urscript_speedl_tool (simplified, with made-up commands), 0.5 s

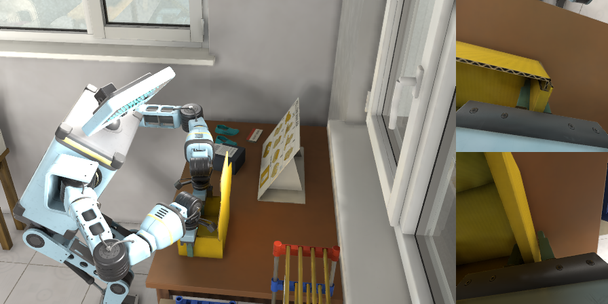R -136 1229 1235, 0 100 1, -12 1 -99, 24. L -108 1231 1451, 0 100 0, 10 0 100, 9. Base. Camera 1253, 0 55 83, 100 1 0

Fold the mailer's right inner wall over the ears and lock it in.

right: speedl(in_tool([0.001, 0.004, 0.000, -0.01, 0.00, 0.00]), a=5)
right: rq_move(255)
left: speedl(in_tool([0.000, 0.000, 0.000, 0.00, 0.00, 0.00]), a=5)
left: rq_move(255)
set_base([0.000, 0.000, 0.000])
